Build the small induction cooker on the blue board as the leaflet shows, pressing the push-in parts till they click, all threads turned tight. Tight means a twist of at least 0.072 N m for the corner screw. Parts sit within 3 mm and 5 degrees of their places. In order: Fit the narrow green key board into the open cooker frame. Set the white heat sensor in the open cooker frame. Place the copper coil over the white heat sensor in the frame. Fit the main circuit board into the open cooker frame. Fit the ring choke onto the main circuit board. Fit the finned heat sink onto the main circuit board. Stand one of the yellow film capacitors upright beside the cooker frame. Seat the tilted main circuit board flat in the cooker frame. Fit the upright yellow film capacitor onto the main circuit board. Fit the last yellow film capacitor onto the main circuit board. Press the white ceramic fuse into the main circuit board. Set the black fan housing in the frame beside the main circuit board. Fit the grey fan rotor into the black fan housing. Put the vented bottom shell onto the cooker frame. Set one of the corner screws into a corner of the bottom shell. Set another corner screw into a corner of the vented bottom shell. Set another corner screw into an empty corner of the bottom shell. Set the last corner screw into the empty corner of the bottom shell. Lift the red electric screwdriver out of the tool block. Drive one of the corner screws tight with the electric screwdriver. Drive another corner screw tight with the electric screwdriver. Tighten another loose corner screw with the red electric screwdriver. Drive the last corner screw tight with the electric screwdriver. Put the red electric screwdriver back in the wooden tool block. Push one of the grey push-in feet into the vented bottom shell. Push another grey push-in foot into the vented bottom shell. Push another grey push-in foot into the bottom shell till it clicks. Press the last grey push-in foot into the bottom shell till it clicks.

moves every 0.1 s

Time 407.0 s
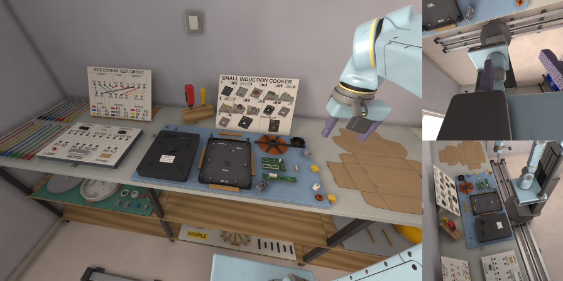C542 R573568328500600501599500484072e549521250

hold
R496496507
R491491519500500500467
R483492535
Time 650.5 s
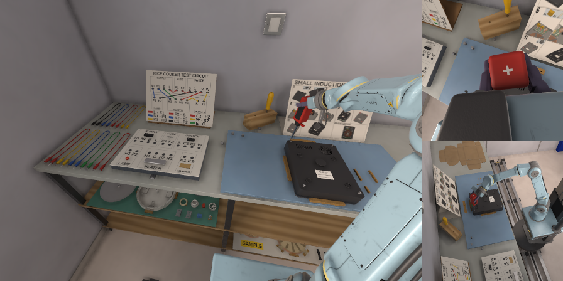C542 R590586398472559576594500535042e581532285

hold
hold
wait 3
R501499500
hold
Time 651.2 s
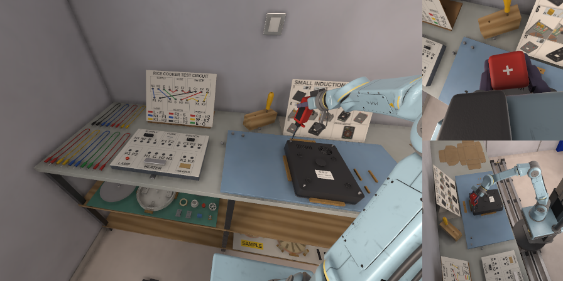C542 R590586398471559576594500535042e581532285

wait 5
R500500499
R500502499
R500503500
R500504500
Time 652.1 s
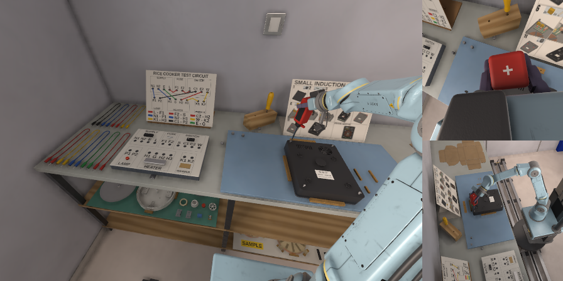C542 R590587398471559576594500535042e581532285

R500504499
R500499500
R501499500
hold
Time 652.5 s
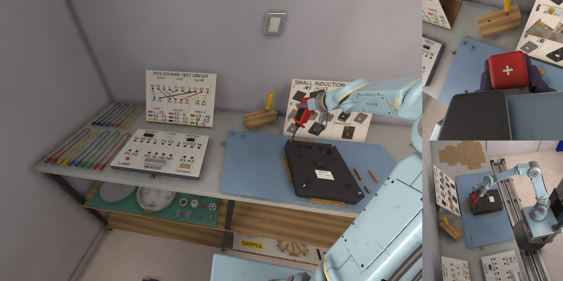C542 R590587398471559576594500535042e581532285

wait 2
R500499500
hold
R501497500
R501496500
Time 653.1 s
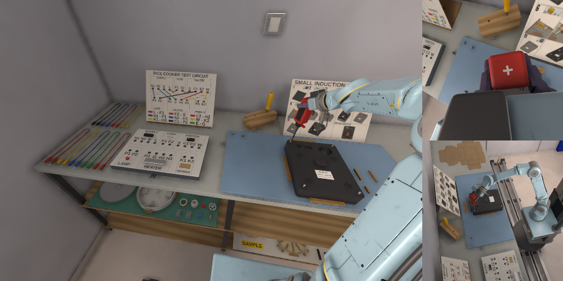C542 R590587398471559576594500535042e581532285

R499497501
hold
R499499501
hold
hold
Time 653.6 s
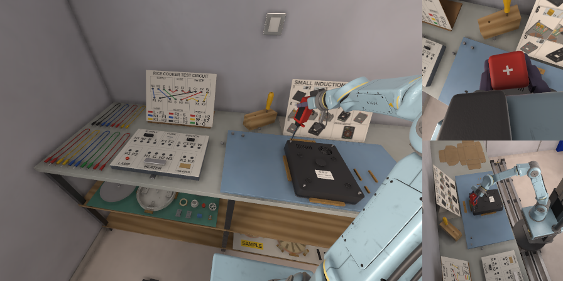C542 R590586398471559576594500535042e581532285

hold
hold
hold
R499500499
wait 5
R500501500
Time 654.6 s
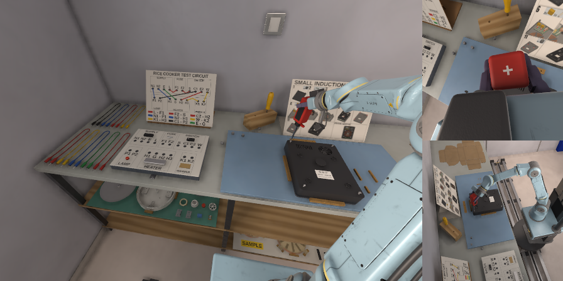C542 R590587398471559576594500535042e581532285

R500503500
R500504500
R500505499
R500499500
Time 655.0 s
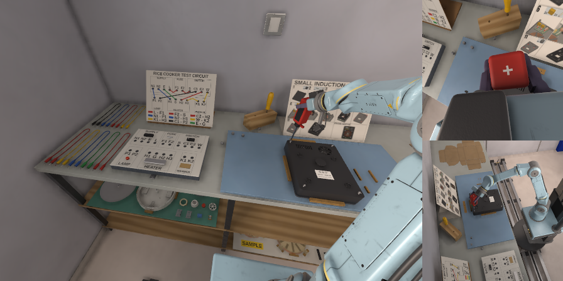C542 R590587398472558576594499535042e582532285

hold
hold
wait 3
R500498499
R500496499
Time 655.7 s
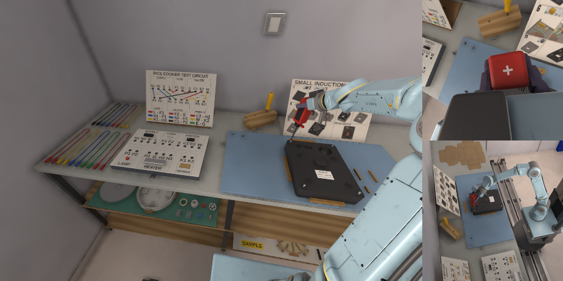C542 R590587398471559576594500535042e581532285

R501496498
R502498496
hold
hold
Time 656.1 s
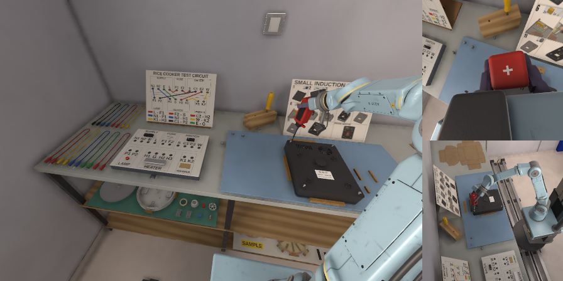C542 R590586397471559576594500535042e581532284

hold
R500500500
R500501500
R500503500
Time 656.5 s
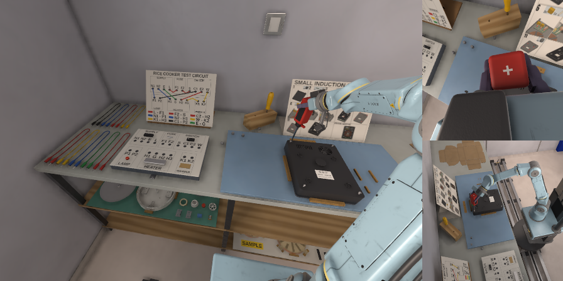C542 R590587397471559576594500535042e581532285

R501504499
R501505499
R500505499
R501505500
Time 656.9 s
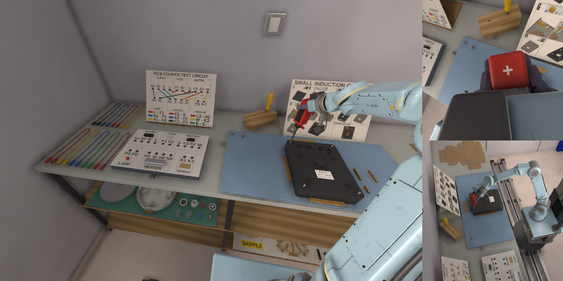C542 R590588397471558576594500535042e582532285

R501500500
R501500500499500500500
hold
hold
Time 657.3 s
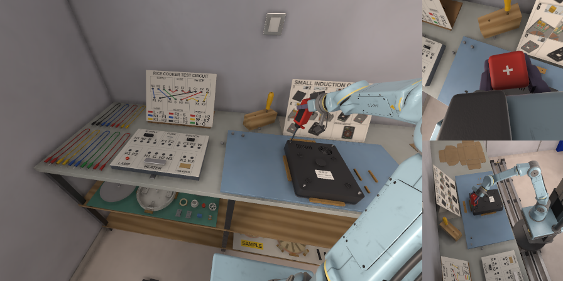C542 R590588397471558576593501535042e582532285

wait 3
R500503500
R500504500
R501505500
R501505500
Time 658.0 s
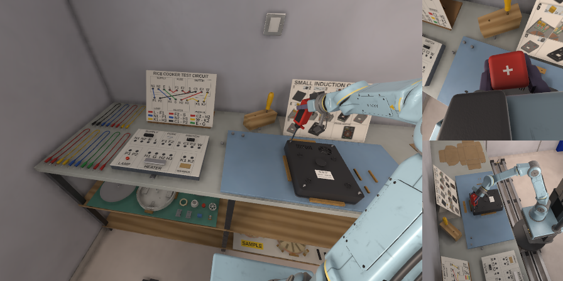C542 R590588397471558576593500536042e582532285

hold
hold
hold
hold
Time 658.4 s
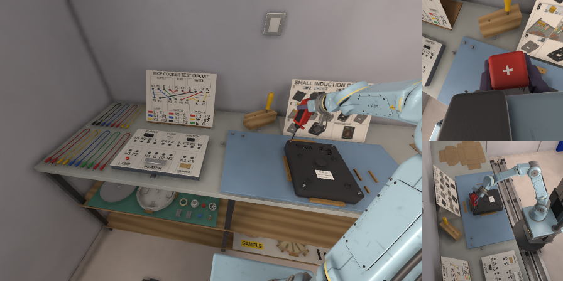C542 R590588397471558576593500536042e582532285

R501506500
hold
hold
R501505501
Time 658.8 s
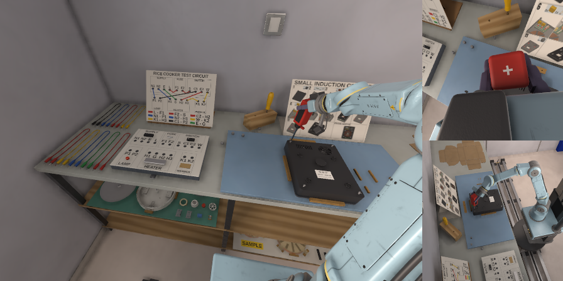C542 R590588397471558576593500536042e582532285

hold
hold
hold
R500505500
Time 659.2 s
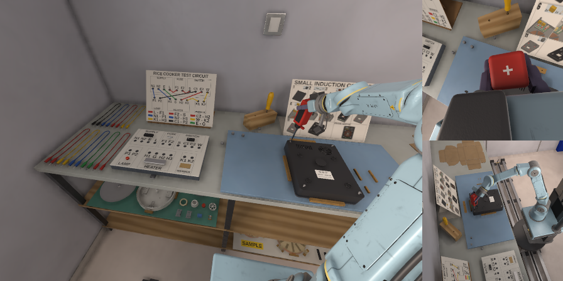C542 R590588397471558576593500535042e582532285

hold
hold
R501505501
hold
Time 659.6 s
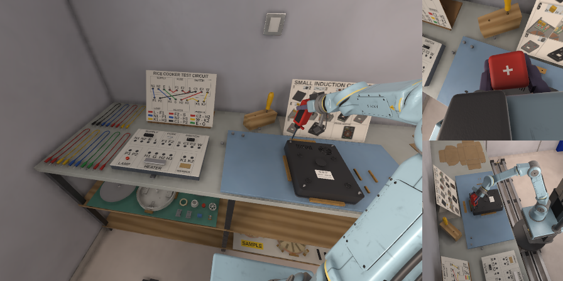C542 R590589397471558576594500535042e582532285

R501505500
hold
hold
hold
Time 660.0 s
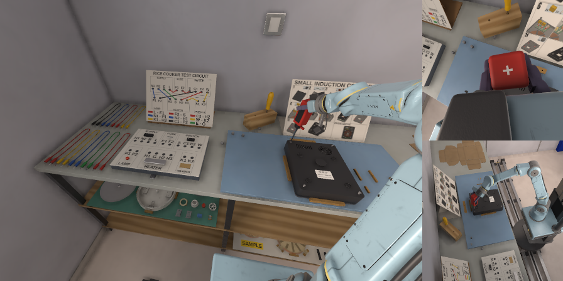C542 R590589397471558576593500535042e582532285

R501505500
hold
R501506500
hold
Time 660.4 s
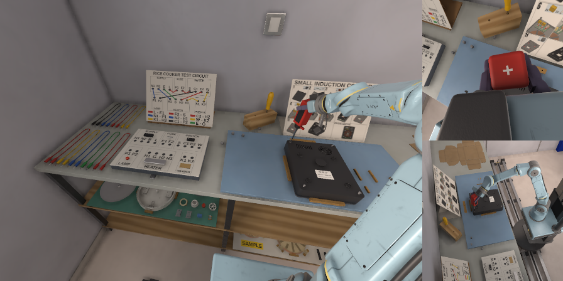C542 R590589397471558576594500535042e583532285

hold
hold
hold
hold
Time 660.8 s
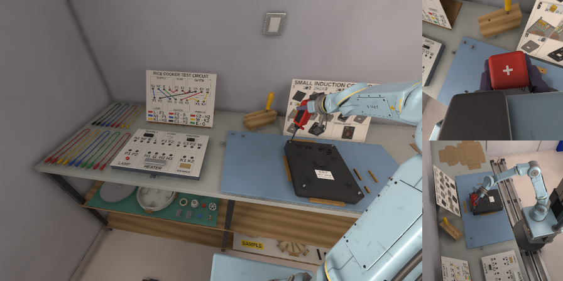C542 R590589397471558576593500536042e583532285

hold
hold
hold
R502506501
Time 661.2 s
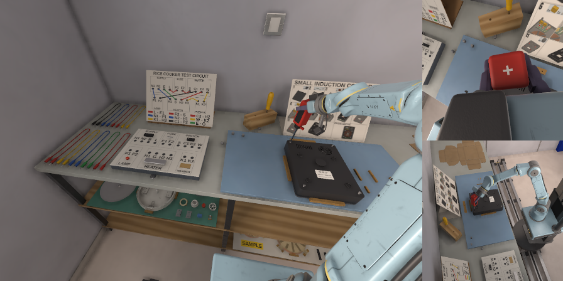C542 R590589397470558576593499538042e583532285

hold
hold
hold
R502505501
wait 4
R502506501
hold
hold
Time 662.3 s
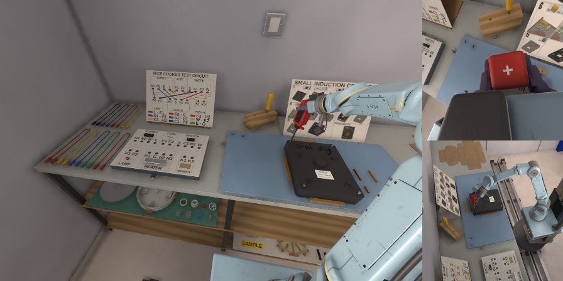C542 R590589397470558576593500537042e583532285

R502505501
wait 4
R501506500
hold
R501505501
hold
hold
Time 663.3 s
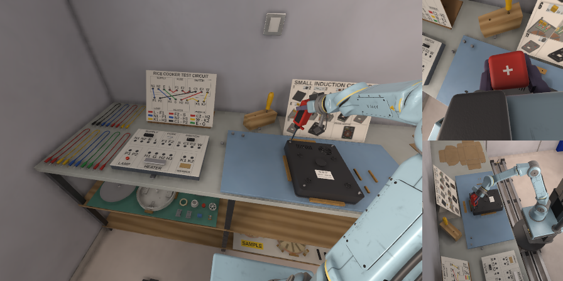C542 R590589397470558576593500537042e583532285

R501503500499499500500
R501501499499497500500
R501500499
R501498500
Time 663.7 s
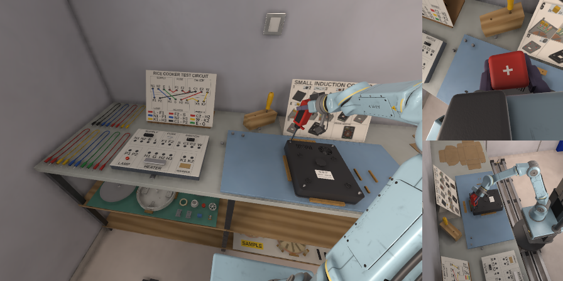C542 R590589397468558575592501539042e584533285

R500496500
R500494499
R500493499
R499493497
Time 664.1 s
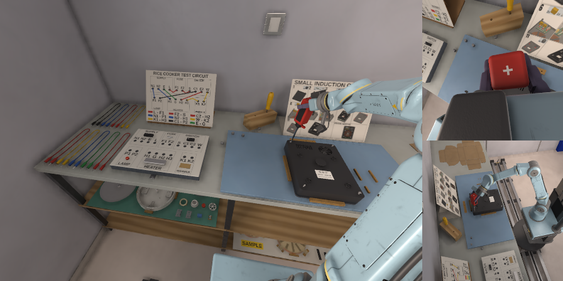C542 R590587397468559574592501539042e583532285

R497494482
R494494464
R491496448500501500500
R488499439499502499500
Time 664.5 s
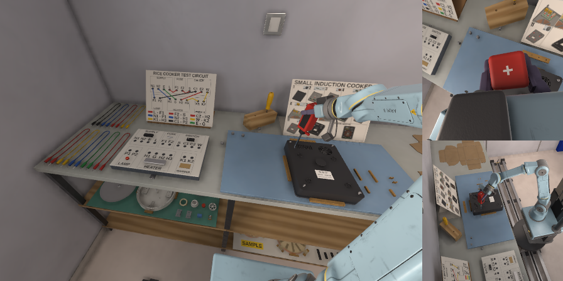C542 R587585379469559575593501538042e575527273

R487500435499502499500
R488500436499501500500
R489501435499501500500
R488500437500501500500
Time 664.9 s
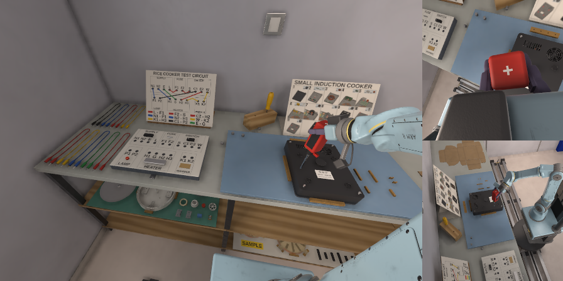C542 R582586351472560575594500535042e553521257

R490500447500501500500
R493501462
R497501480
hold
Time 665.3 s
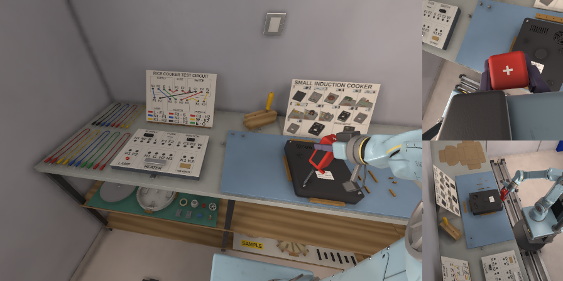C542 R579586337472560575594500534042e538522250

hold
R500499500
hold
R501501499
R502502499
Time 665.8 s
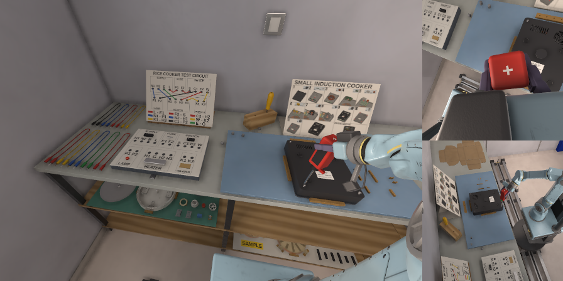C542 R579586337472560575594500535042e538521250

hold
R500500500
hold
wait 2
R501501500
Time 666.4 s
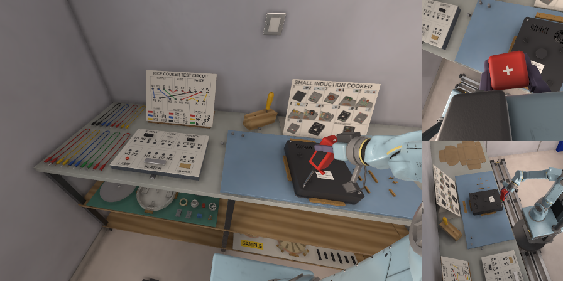C542 R579587337472560575594501534042e539521250

R501502500
R500503500
R500504499
R500499500
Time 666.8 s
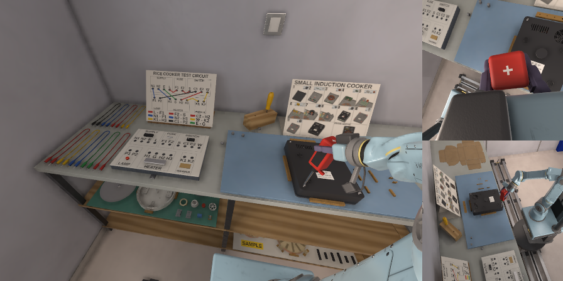C542 R580588337472560575594500534042e539521250

hold
hold
hold
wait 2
R500500499
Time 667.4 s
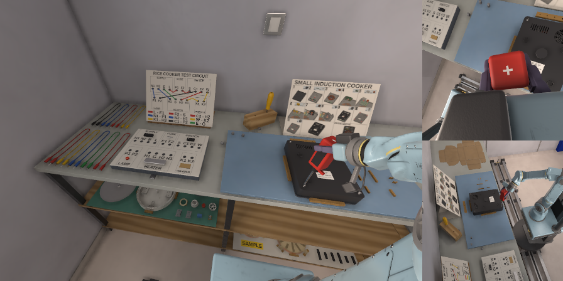C542 R580588337472560575594501534042e539521250

R500501499
R500503499
R500504500
R500505500
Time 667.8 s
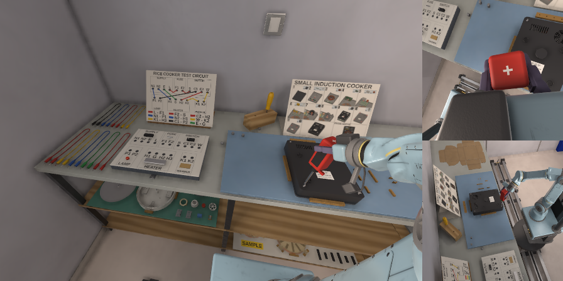C542 R580588337472560575594500534042e539521250

hold
R500504500
hold
hold
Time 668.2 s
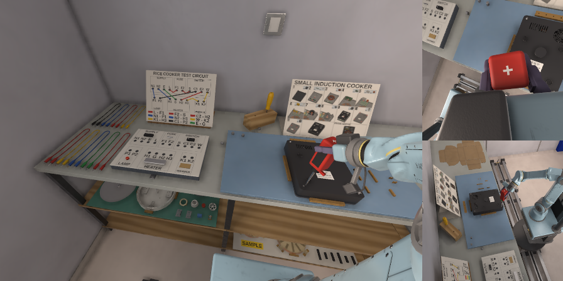C542 R580588337473561574594500534042e539521250

hold
R500504502
hold
hold
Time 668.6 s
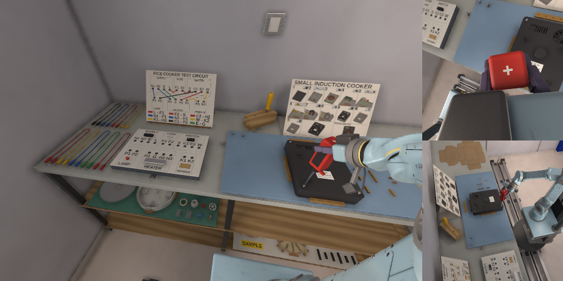C542 R580588337473560575594499534042e539521250

hold
hold
hold
hold
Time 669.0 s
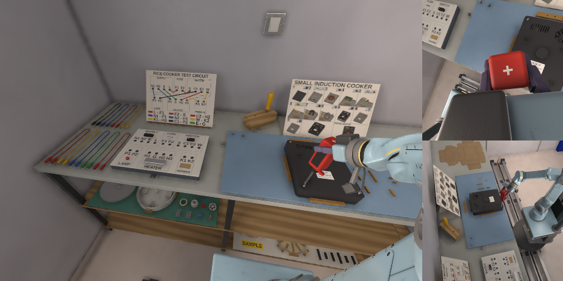C542 R580588337472560575594500534042e540521250

R500504500
R500504500
hold
hold
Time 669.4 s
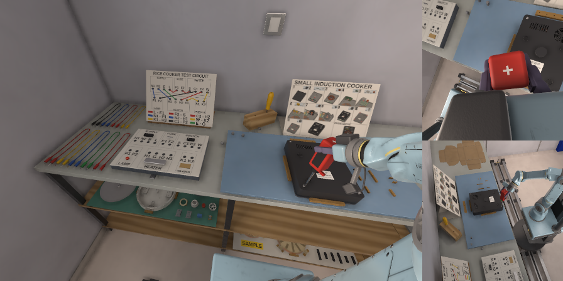C542 R580588337473561574594500534042e539521250

hold
hold
R500504501
hold
